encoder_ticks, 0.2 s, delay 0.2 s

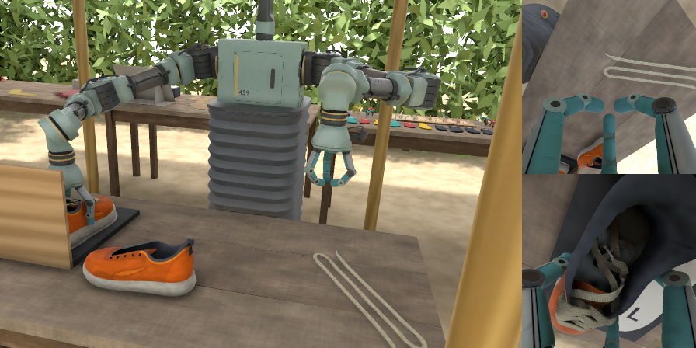R joints 69 42 -74 61 106 -101 138, 590 -382 52, 0 0 -100, 2 -100 0, 92, tips 0 -63 146, 40 27 147, -38 32 146. L joints 85 49 -82 102 126 -116 -20, 500 273 193, 0 -1 -100, 35 94 -1, 16, tips 0 16 133, 14 -8 133, -15 -8 133. Torso joints 391. Base. Camera 1478 313 535, -93 -19 -32, -22 97 5
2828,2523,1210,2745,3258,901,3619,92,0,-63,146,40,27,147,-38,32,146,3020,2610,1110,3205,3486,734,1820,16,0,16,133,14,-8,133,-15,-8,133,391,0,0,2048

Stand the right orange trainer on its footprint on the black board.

2827,2522,1209,2748,3258,901,3625,77,0,-40,146,31,18,146,-20,11,141,3020,2610,1110,3205,3486,734,1820,16,0,16,133,14,-8,132,-14,-8,133,391,0,0,2048
